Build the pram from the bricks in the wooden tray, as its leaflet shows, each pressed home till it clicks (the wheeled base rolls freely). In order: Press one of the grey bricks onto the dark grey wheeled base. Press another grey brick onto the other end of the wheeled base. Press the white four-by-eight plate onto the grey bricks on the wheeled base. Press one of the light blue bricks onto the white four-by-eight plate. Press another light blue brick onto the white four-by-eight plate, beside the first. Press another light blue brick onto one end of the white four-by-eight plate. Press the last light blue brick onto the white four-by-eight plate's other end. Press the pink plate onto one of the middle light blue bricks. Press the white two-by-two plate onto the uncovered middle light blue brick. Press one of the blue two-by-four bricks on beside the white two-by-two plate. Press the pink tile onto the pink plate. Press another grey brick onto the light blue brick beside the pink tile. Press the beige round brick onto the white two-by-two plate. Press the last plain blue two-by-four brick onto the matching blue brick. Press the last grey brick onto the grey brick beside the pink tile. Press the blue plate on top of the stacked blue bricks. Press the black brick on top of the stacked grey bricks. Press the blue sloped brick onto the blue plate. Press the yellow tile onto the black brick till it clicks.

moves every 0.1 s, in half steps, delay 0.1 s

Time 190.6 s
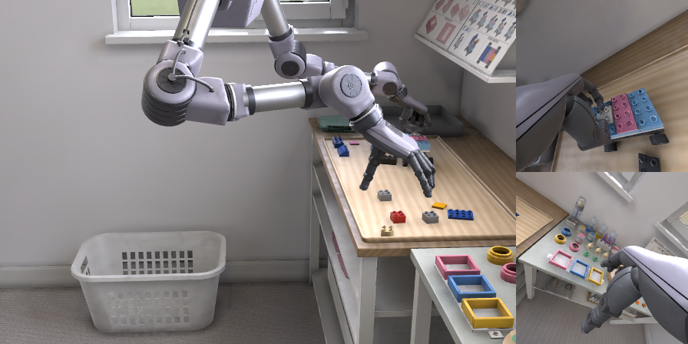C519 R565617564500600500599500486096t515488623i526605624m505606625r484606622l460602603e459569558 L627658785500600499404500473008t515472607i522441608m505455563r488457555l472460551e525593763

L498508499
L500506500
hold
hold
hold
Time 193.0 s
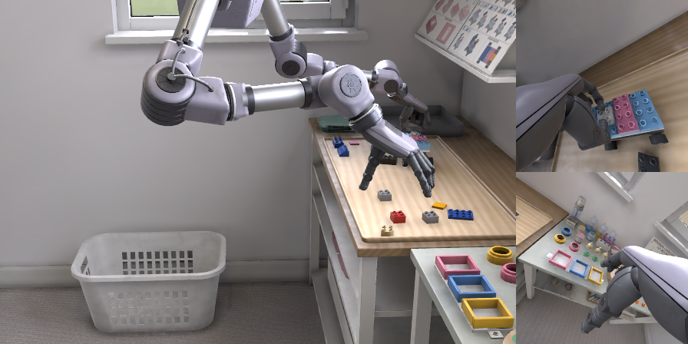C519 R565617564500600500599500486096t515488623i526605624m505606625r484606622l460602603e459569558 L626658785499600497404498471008t515472609i522442610m505455563r488457555l472460551e526592764

L499502497
L500504500
L502506501
L500506500
L499512497
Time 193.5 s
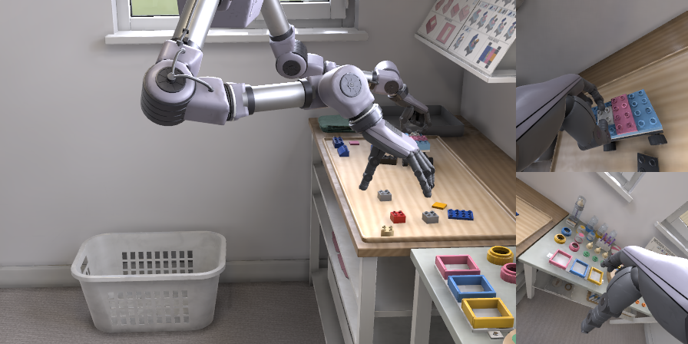C519 R565617564500600500599500486096t515488623i526605624m505606625r484606622l460602603e459569558 L627658785499600497404498471008t515472609i522442610m505455563r488457555l472460551e526592763

L496516496
L491520495
L489524495499500502500
L487526495
L485530495498498504500
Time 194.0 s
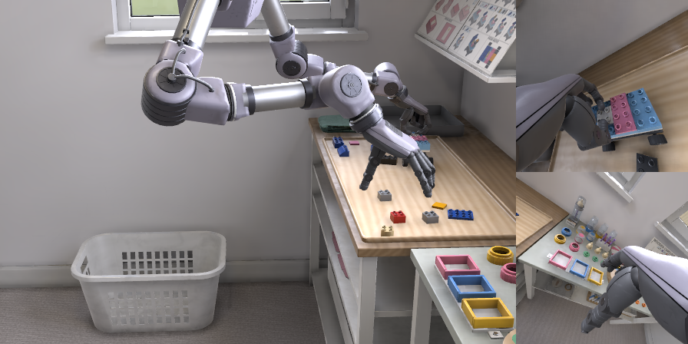C519 R565617564500600500599500486096t515488623i526605624m505606625r484606622l460602603e459569558 L627659785499600497404498472008t515472608i522442609m505455563r488457555l472460551e526592763

hold
L487528495
L493516496499500502500
L500502500500500500500
L500500500
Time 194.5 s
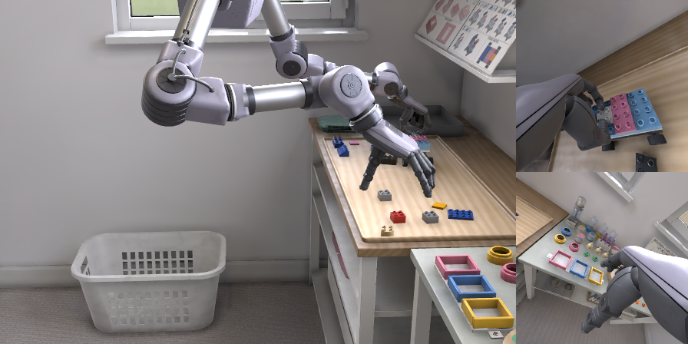C519 R565617564500600500599500486096t515488623i526605624m505606625r484606622l460602603e459569558 L627659785499600496404498471008t515472608i522442609m505455563r488457555l472460551e526592763

hold
L500502500
hold
hold
hold
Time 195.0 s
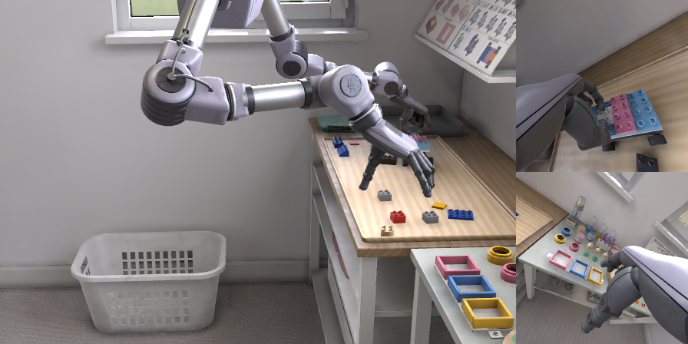C519 R565617564500600500599500486096t515488623i526605624m505606625r484606622l460602603e459569558 L627659785499600497404498471008t515472609i522442610m505455563r488457555l472460551e526592763

Lt501495498i500505498
Lt500498499i500502499
Lt500501500i500499500
hold
Lt500501500i500498500
Lt500502500
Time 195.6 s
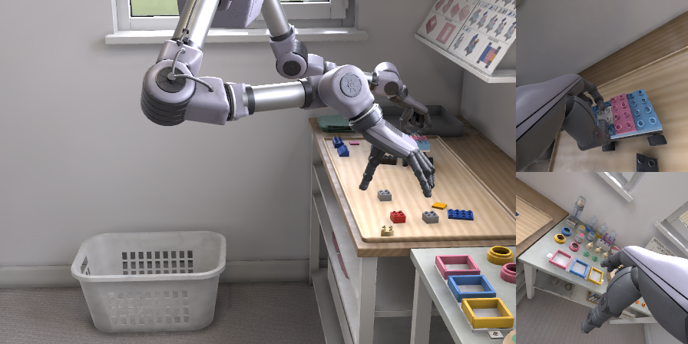C519 R565617563500600500599500486096t515488623i526605624m505606625r484606622l460602603e459569558 L627659785499600497404498471009t514472608i522442609m505455563r488457555l472460551e526592763

Lt500504500i500496500
Lt501508500i501490500m500501503r500501503l500501502
Lt501511500i501485500m500501507r500501505l501502505
Lt501512500i501483500m500501508r500501505l501502506
Lt501505500i501492500m500500506r500501506l500501505
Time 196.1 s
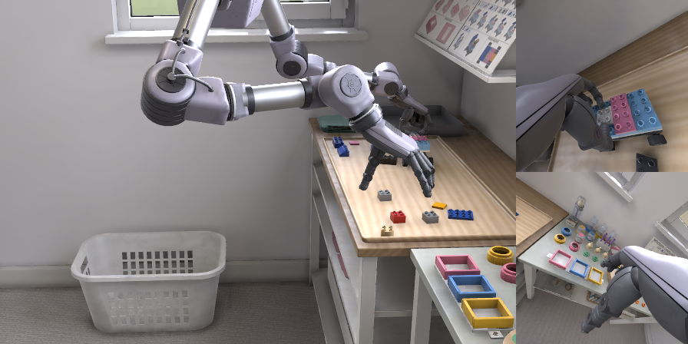C519 R565617563500600500599500486096t515488623i526605624m505606625r484606622l460602603e459569558 L627659785499600497404498471021t515481608i523432609m505456566r488458558l473461553e526592763

Lt500499500i500499500m500500505r500501505l500500504
Lt500496500r500501505
hold
Lt500498500
hold
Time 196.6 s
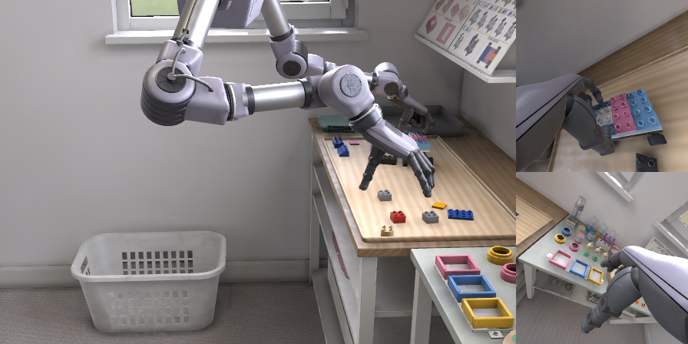C519 R565617563500600500599500486096t515488623i526605624m505606625r484606622l460602603e459569558 L627659785499600497404498471027t516483609i523425609m505457574r489460566l473462559e526592763

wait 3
L500498500
L500496500
L500488500
L500478500
L500470500
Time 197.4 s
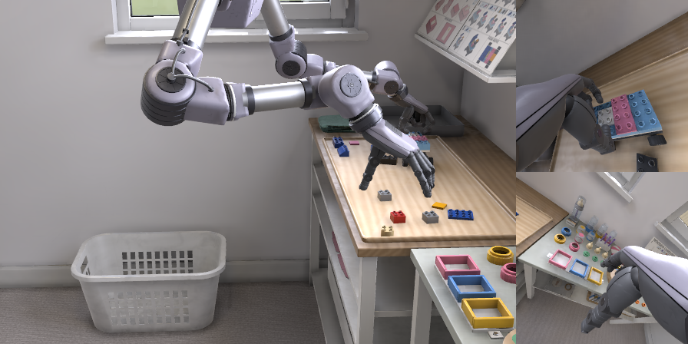C519 R565617563500600500599500486096t515488623i526605624m505606625r484606622l460602603e459569558 L627657785499600497404498471026t516482608i523425609m505457574r489460566l473462559e526592763

L500470500
L500480500
hold
L500500500
hold
hold
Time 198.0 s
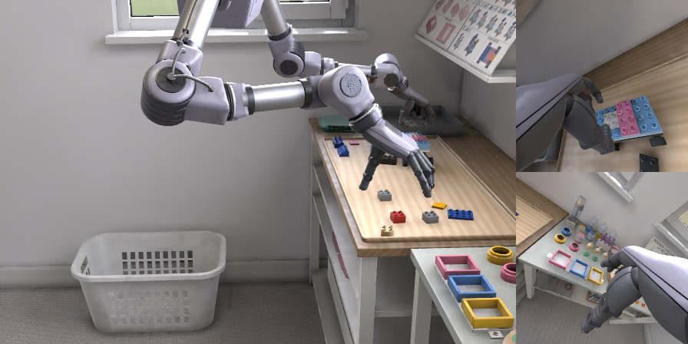C519 R565617563500600500599500486096t515488623i526605624m505606625r484606622l460602603e459569558 L627652785499600497404498471026t516482608i523425609m505457574r489460566l473462559e524592765

Lt500501504i500497506m500500505
Lt500509512i501487514m500495523
Lt499520515i502477515m500472544
Lt500525510i502478508m500448543
Lt500521503i501484501m500445526
Lm500463507
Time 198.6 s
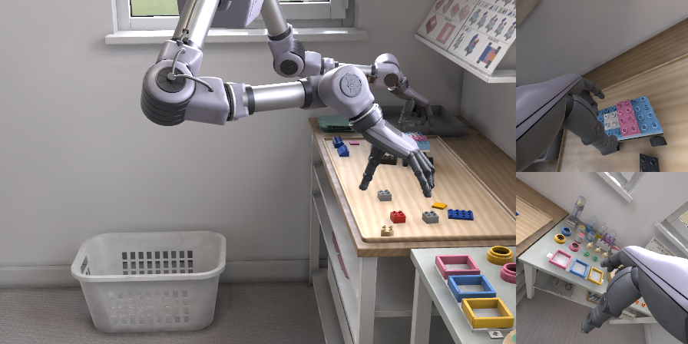C519 R565617563500600500599500486096t515488623i526605624m505606625r484606622l460602603e459569558 L627652785499600497404498471069t515501624i525401626m505431618r489460566l473462559e524592765

Lm500484500
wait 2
Lm500499500
hold
Lt500495501i500505501m500501500
L487492509500492500500t500491501i499508501m500505500
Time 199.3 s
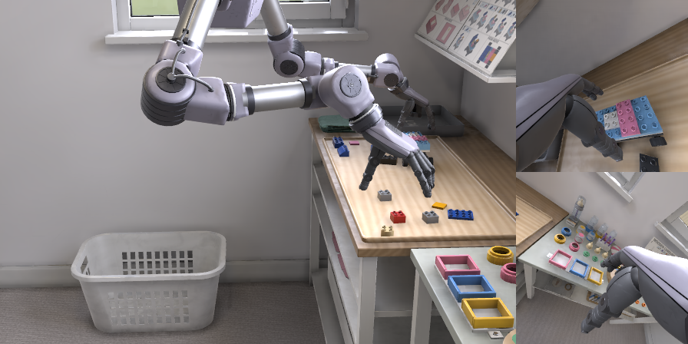C519 R565617563500600500599500486096t515488623i526605624m505606625r484606622l460602603e459569558 L627652785499600497404498471096t515512623i526394624m505394625r489460566l473462559e524592765

L469484520502480501500t500491501i499508501m500508500
L454486533502470501500t500494500i499506500m500510500
L447494538500464500500t500495500i500505500m500505500
L442500540500462500500i500504500m500505500
L439502541502462501500t500496500i500501500m500501500
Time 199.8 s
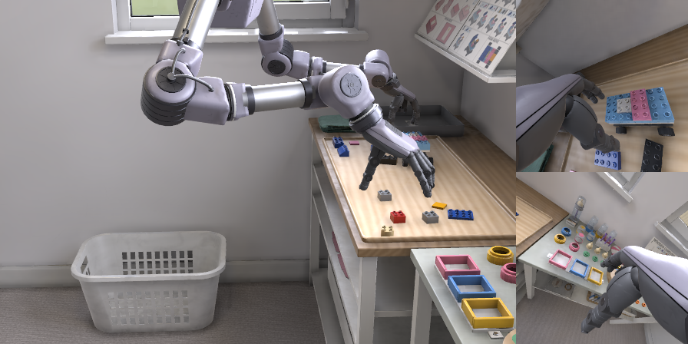C519 R565617564500600500599500486096t515488623i526605624m505606625r484606622l460602603e459569558 L617650792500600497414498449080t515500624i525406625m505404625r489460566l473462559e516592770

L442504540502462501500t500499500i500501500m500503500
L444506539502462501500
L443508541502462501500
L442510540502464501500
L442510540502462501500
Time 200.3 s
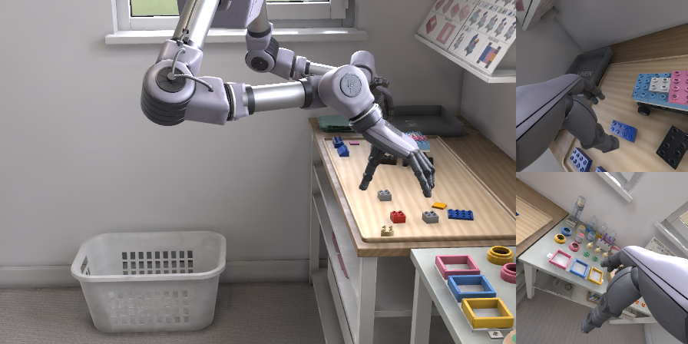C519 R565617563500600500599500486096t515488623i526605624m505606625r484606622l460602603e459569558 L601651803500600498437499422076t515498624i525408625m505407625r489460566l473462559e504590776

L442512540502462501500
L444514539500462500500
L443516538500462500500
L442518540502462501500
L442522540501462503500
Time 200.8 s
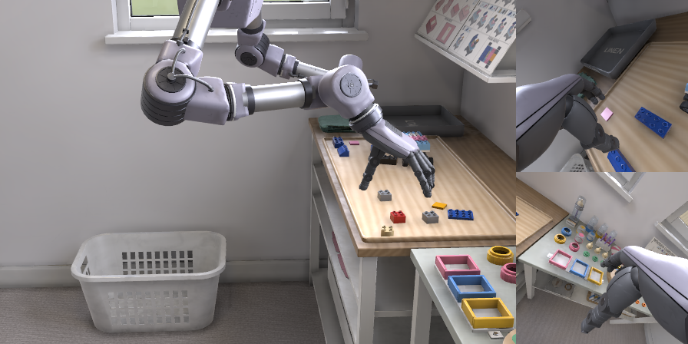C519 R565617564500600500599500486096t515488623i526605624m505606625r484606622l460602603e459569558 L585655814501600499469499405076t515499624i525408625m505407625r489460566l473462559e497587782

L442528540501462503500
L444534539502464501500
L457538527502472501500
L473538518499482502500
L489524508500492500500
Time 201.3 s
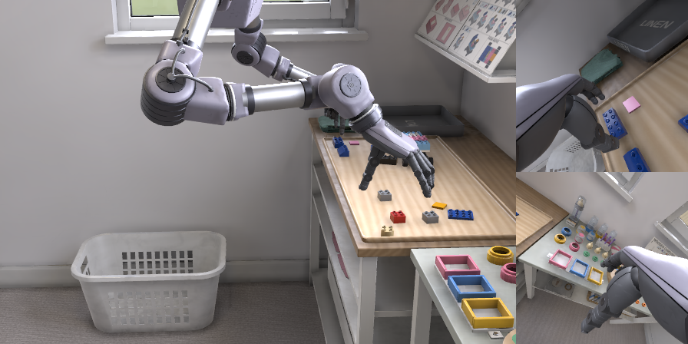C519 R565617564500600500599500486096t515488623i526605624m505606625r484606622l460602603e459569558 L571664823500600500499500400076t515499624i525408625m505407625r489460566l473462559e494586783

L496508503
hold
hold
hold
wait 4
L502512501
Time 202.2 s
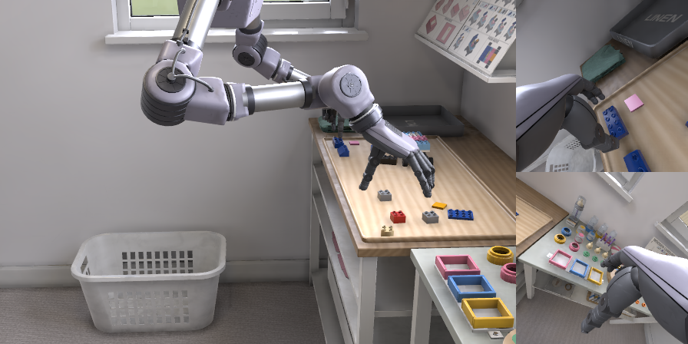C519 R565617563500600500599500486096t515488623i526605624m505606625r484606622l460602603e459569558 L570666824500600500501500400076t515499624i525408625m505407625r489460566l473462559e495587781

L504524502499498502500
L503534499
L501536498
L498532499
L500522500
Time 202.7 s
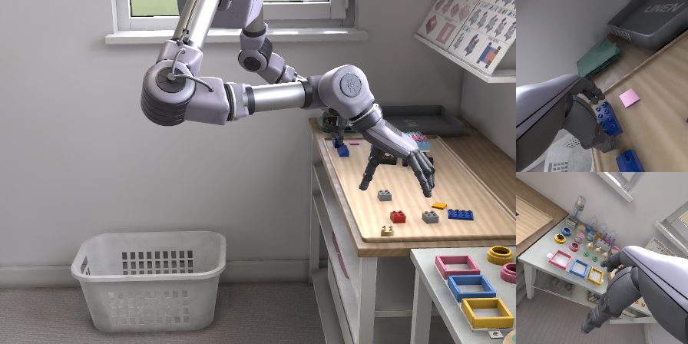C519 R565617563500600500599500486096t515488623i526605624m505606625r484606622l460602603e459569558 L570673824499600499502499400076t515499624i525408625m505407625r489460566l473462559e499590777

L500512500
hold
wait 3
Lt500497500i500502500m500502500
Lt500494500i500505500m500505500
Lt500494500m500505500
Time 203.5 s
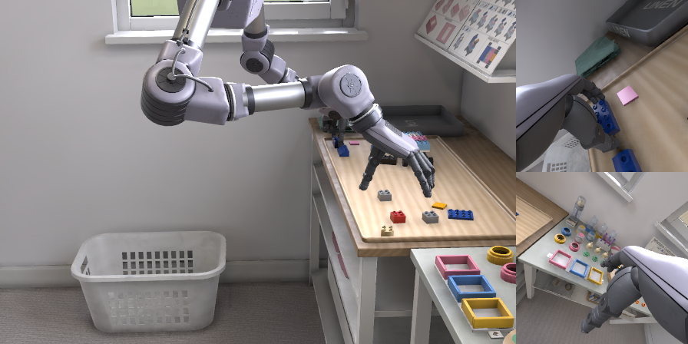C519 R565617563500600500599500486096t515488623i526605624m505606625r484606622l460602603e459569558 L571675824500600500502500400074t515497624i525409625m505408625r489460566l473462559e501591775

Lt500494500i500505500m500505500
Lt500495500i500505500m500505500
Lt500495500i500505500m500505500
Lt499500500i500501500m500505500
Lt500484499i500507500m500506499r500500499l500500499
Lt502467495i499515499m500513497r500500497l500500497
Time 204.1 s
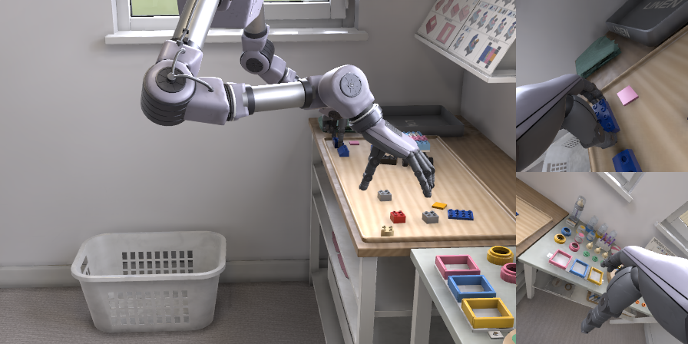C519 R565617563500600500599500486096t515488623i526605624m505606625r484606622l460602603e459569558 L570675824500600500502500400061t515492624i524415625m505416626r489460566l473462559e501591775

Lt504455488i498521497m500520495
L500496500r500500497
L502478501500502500500t505456487i498524496m500523494r500500497l500500498
L505458498500506500500t505457487l500500498
L519446489500516500500r500500497l500500498
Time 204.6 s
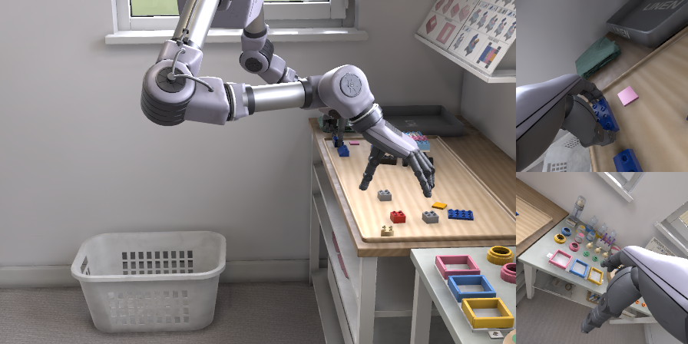C519 R565617563500600500599500486096t515488623i526605624m505606625r484606622l460602603e459569558 L571673824500600500502500400057t514488625i524416625m505416625r489460562l473462556e500590776

L535444480500528500500l500499498
L543454477500534500500r500499497l500499498
L546462476500536500500
L545470473500536500500r500499498l500499498
L545474473500536500500
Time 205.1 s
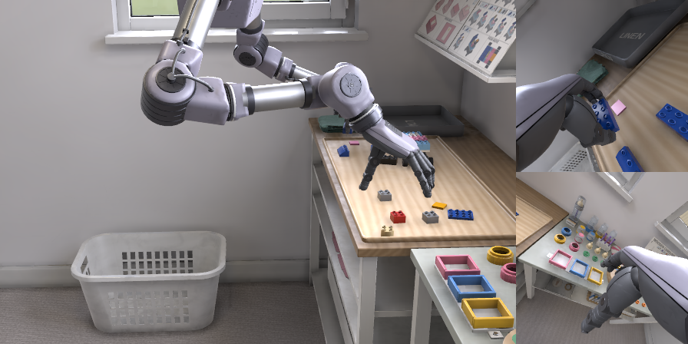C519 R565617563500600500599500486096t515488623i526605624m505606625r484606622l460602603e459569558 L579660819500600500477500403057t515488624i524416625m505416625r488459558l473461553e496587782

L544478475500536500500r500499498
L544480475498536499500
L547480474498536499500
L546482476500536500500
L547484474500536500500
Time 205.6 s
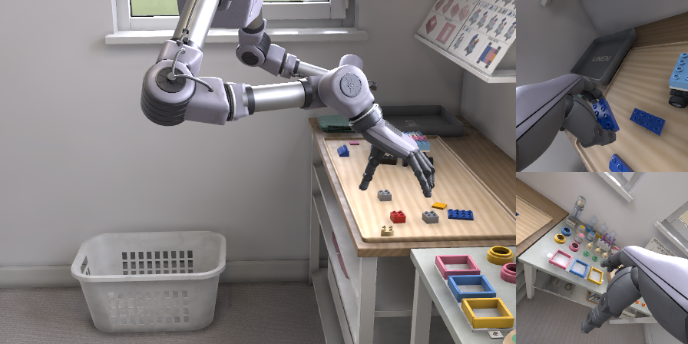C519 R565617563500600500599500486096t515488623i526605624m505606625r484606622l460602603e459569558 L591654812499600500446500416057t515488624i524416625m505416625r488458556l472460551e498587782

L545486473498536499500
L545488473499536497500
L544488475501536498500
L544490475500536500500
L546492476500536500500
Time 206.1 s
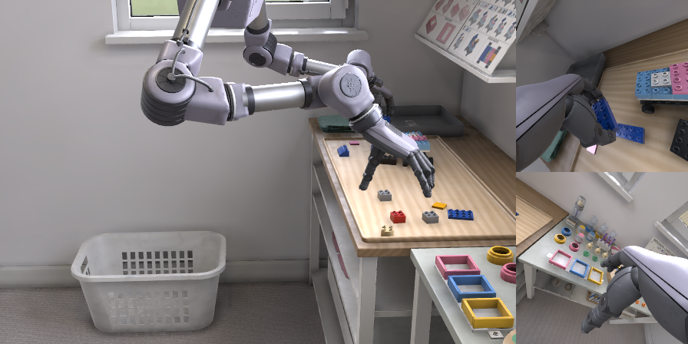C519 R565617563500600500599500486096t515488623i526605624m505606625r484606622l460602603e459569558 L604651805500600501421500439057t515488624i524416625m505416625r488458556l472460551e504587781

L544494475500536500500
L545494473498536499500
L545494473498536499500
L544498475500536500500
L544502475500536500500
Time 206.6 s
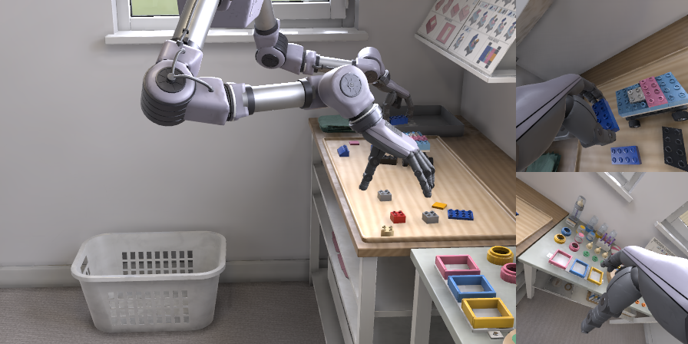C519 R565617564500600500599500486096t515488623i526605624m505606625r484606622l460602603e459569558 L616649798500600500405500469057t515488624i524416625m505416625r488458556l472460551e513588779

L543504477500534500500
L537510481500528500500t506457487r500499500l500499499
L526516484500520500500
L513512491500512500500
hold
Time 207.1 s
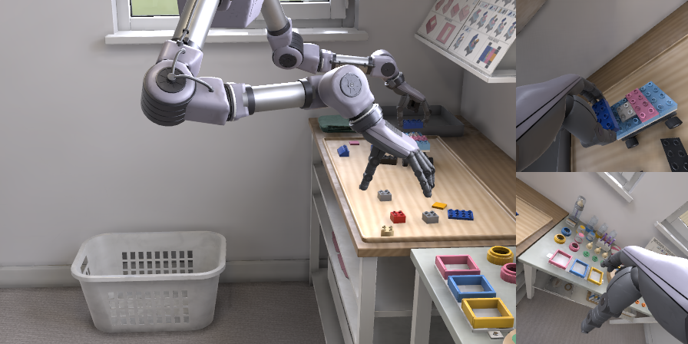C519 R565617563500600500599500486096t515488623i526605624m505606625r484606622l460602603e459569558 L626651792500600500400500496057t516488625i524416625m505416625r488457555l472460551e524587774

hold
hold
L500500500
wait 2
L496504500
L494508499500502500500
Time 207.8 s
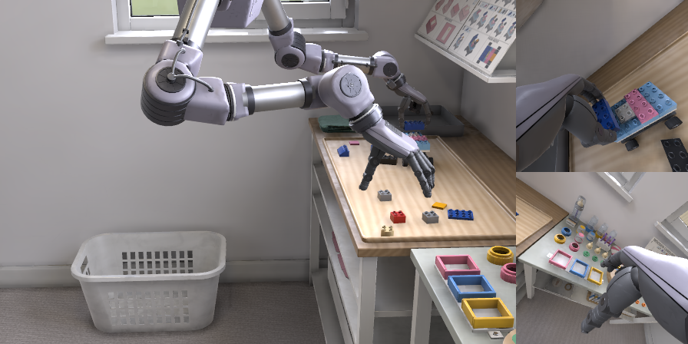C519 R565617563500600500599500486096t515488623i526605624m505606625r484606622l460602603e459569558 L627652792500600500400500498057t516488625i524416625m505416625r488457555l472460550e525587773

L494512499
L497512501
L500508500
L500504500
hold
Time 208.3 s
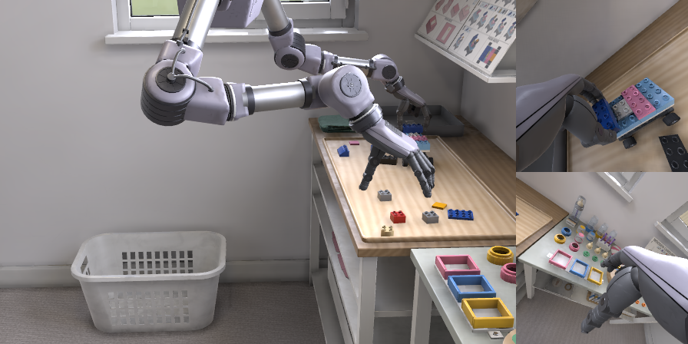C519 R565617563500600500599500486096t515488623i526605624m505606625r484606622l460602603e459569558 L626654792500600500400500499057t516488625i524416625m505416625r488457555l472460550e525588773

hold
hold
L501502498
L499504497
L499502497
L499502497
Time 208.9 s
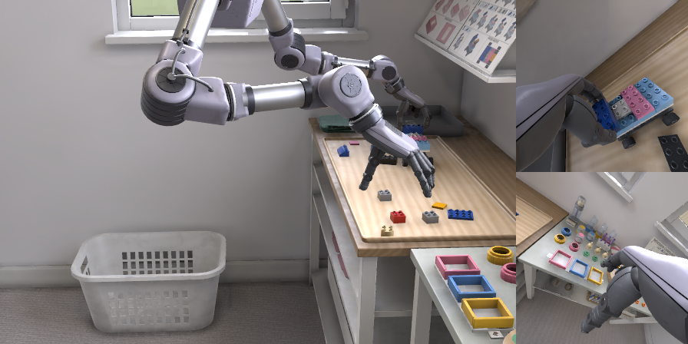C519 R565617563500600500599500486096t515488623i526605624m505606625r484606622l460602603e459569558 L626655792500600500400500499057t516488625i524416625m505416625r488457555l472460550e525588773

L502502496
L502504496
L501506498
L498510499499500502500
L495516497
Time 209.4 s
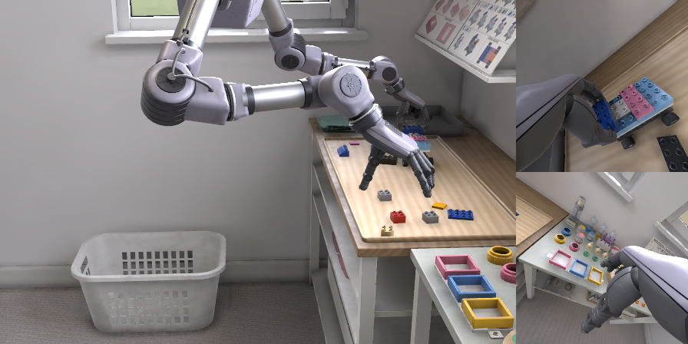C519 R565617564500600500599500486096t515488623i526605624m505606625r484606622l460602603e459569558 L626655791500600500400500499057t516489625i524416625m505417625r488457555l472460550e525588772

L491524495t503456487i498523497m500521495
L488528494
hold
L487524495
hold
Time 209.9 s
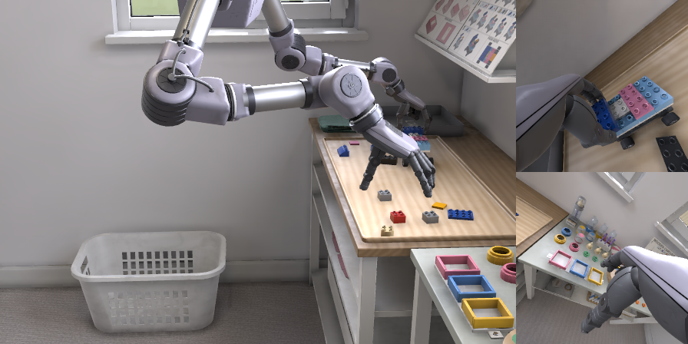C519 R565617564500600500599500486096t515488623i526605624m505606625r484606622l460602603e459569558 L626656791500600500400500499057t515489624i524417625m505417625r488457555l472460550e525588771

hold
L487530495500500504500
L485534495
L483532494
L483530494
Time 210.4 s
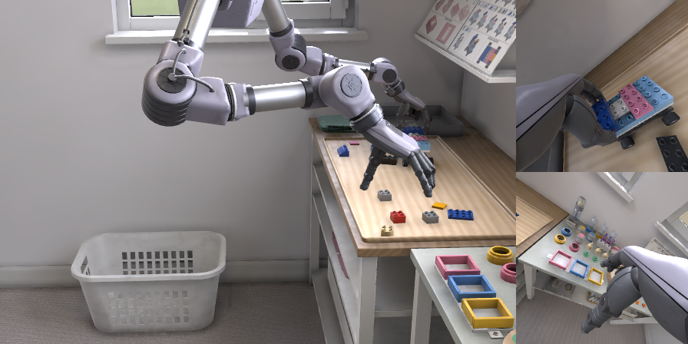C519 R565617564500600500599500486096t515488623i526605624m505606625r484606622l460602603e459569558 L626657791500600501400500499057t515489624i524417625m505417625r488457555l472460550e525589771

L491516500
L496500503497502501500
L499498502
L499500502500500500500
hold
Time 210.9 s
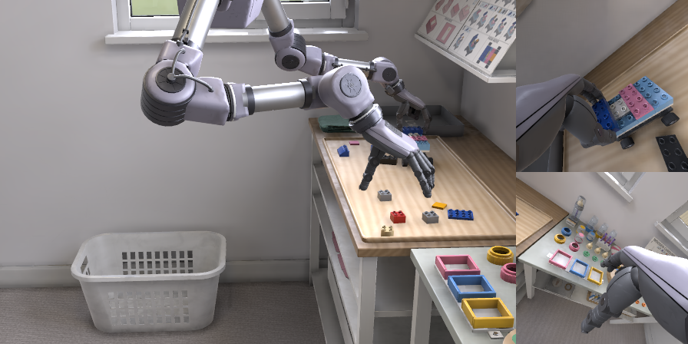C519 R565617564500600500599500486096t515488623i526605624m505606625r484606622l460602603e459569558 L626656791500600500400500499057t515489624i524417625m505416625r488457555l472460550e526588772

L500500500
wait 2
Lt503466492i499517498m500517496
Lt501488499i500506500m500506499
Lt500501500i500499500m500499500
hold
Li500499500m500499500
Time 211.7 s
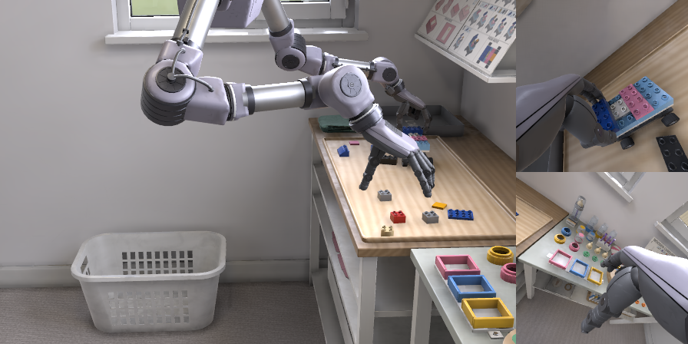C519 R565617563500600500599500486096t515488623i526605624m505606625r484606622l460602603e459569558 L626656791500600500400500499060t515490624i524416626m505415625r488457555l472460550e526588772

Lt500499500
Lt500502500i500497500m500497500
Lt500506500i501493500m500493500r500501503l500501503
Lt500510499i501490500m500491500r500503506l501502505
Lt500506500i501494500m500494500r500503506l501502506
Lt500502500i500499500m500499500r500502506l500502505
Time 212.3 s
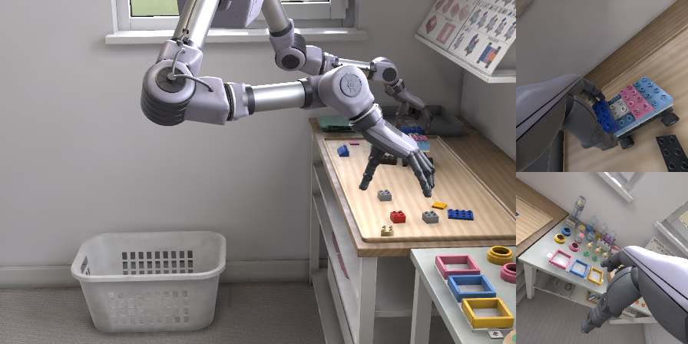C519 R565617563500600500599500486096t515488623i526605624m505606625r484606622l460602603e459569558 L626656791500600500400500499074t515497624i525407626m505408625r488458558l472461553e526588772

Li500502500r500500505l500501504
Lt500498500i500503500m500503500
Lr500500502
L500496500
L500486500i500501500
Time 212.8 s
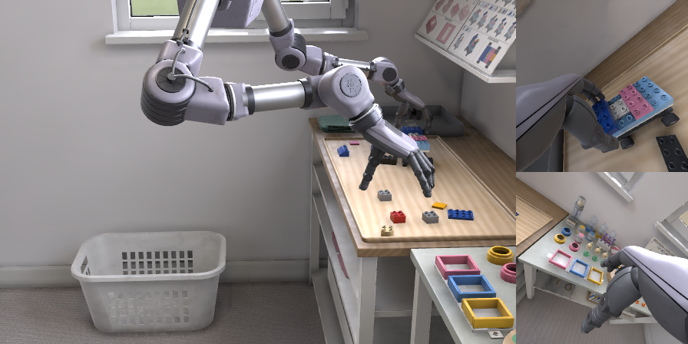C519 R565617563500600500599500486096t515488623i526605624m505606625r484606622l460602603e459569558 L626656791500600500400500499075t515498624i525408626m505408625r489460566l473463559e526588772

L500476500
L500468500
L500468500
L500478500
L500492500
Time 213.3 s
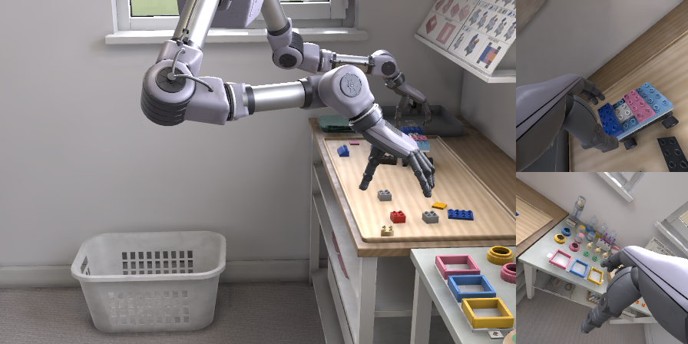C519 R565617563500600500599500486096t515488623i526605624m505606625r484606622l460602603e459569558 L626650791500600500400500499074t515498624i525409626m505408625r489460566l473463559e524587775

hold
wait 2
Lt500502500i500498500m500506499
Lt500506500i500493500m500526490
Lt500511500i501489500m500540473
Lt500512499i501489499m500537457
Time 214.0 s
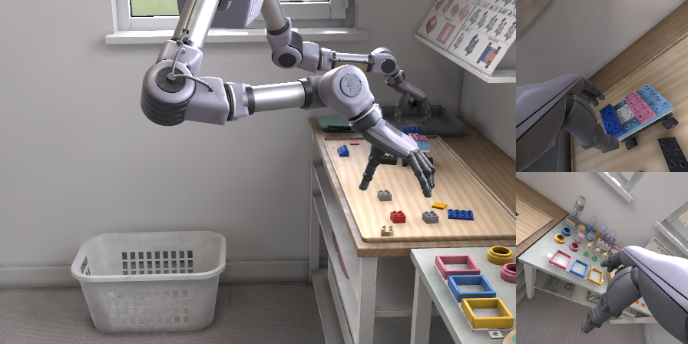C519 R565617563500600500599500486096t515488623i526605624m505606625r484606622l460602603e459569558 L626649791500600500400500499073t515500624i525406626m505418623r489460566l473463559e523587775

Lm500521465
hold
Lm500502493
Lm500501494
L498498504t501499500i500502500
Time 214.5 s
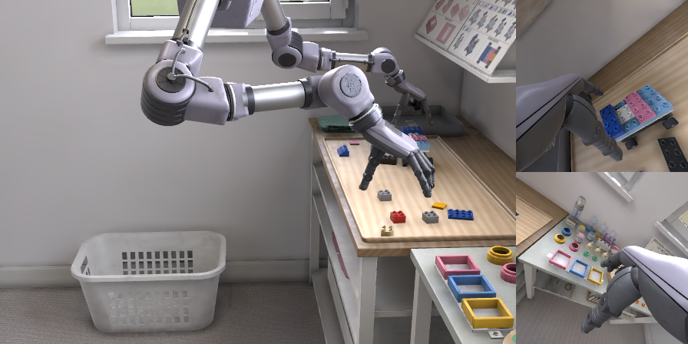C519 R565617563500600500599500486096t515488623i526605624m505606625r484606622l460602603e459569558 L626649791500600500400500499071t515511623i526395625m505456579r489460566l473463559e523587775

L487492513t500496501i499505501m500500498
L473488527500498500500t500493501i499507501
L452494545500494500500t500491501i499509501
L438502560500494500500t500489500i499510500
L428510567500494500500t500489496i499511495
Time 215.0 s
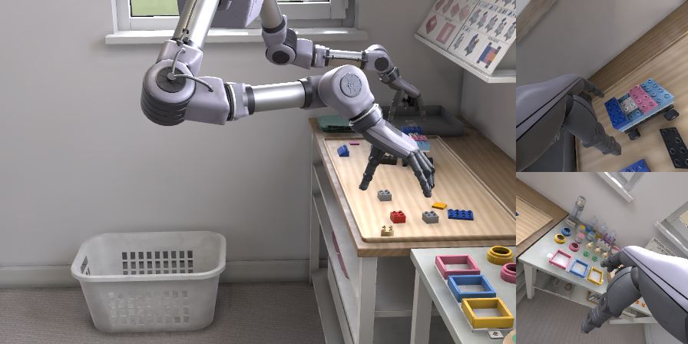C519 R565617563500600500599500486096t515488623i526605624m505606625r484606622l460602603e459569558 L620647797500600500400500497059t515504624i525403626m505456574r489460566l473463559e517585781

L427514568500492500500t500489491i499510491
L428520567500492500500t500490487i499509487
L427526568500494500500t500490488i499509489
L429532569500494500500t500492494i499507495
L433538565500492500500t501494499i500506498m500500499r500500499
